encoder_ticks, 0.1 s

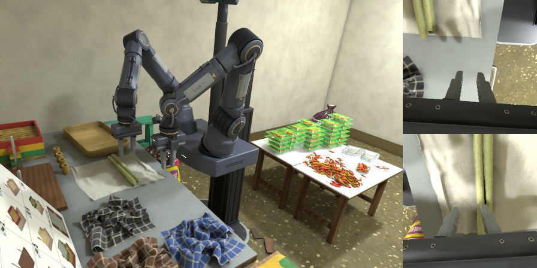R joints -23 44 14 97 -34 55 -35, 436 10 855, 1 0 -100, 100 3 1, 38. L joints 7 13 11 122 -30 49 -68, 367 219 879, 0 0 -100, -100 4 0, 24. Torso joints 446. Base. Camera 836 997 1390, -57 -72 -39, -80 59 7
1790,2551,2206,3156,1664,2676,1648,38,2123,2198,2169,3438,1709,2610,1274,24,446,0,0,2048

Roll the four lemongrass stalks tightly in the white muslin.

1788,2509,2199,3229,1652,2644,1671,34,2075,2220,2176,3460,1685,2582,1369,24,446,0,0,2048
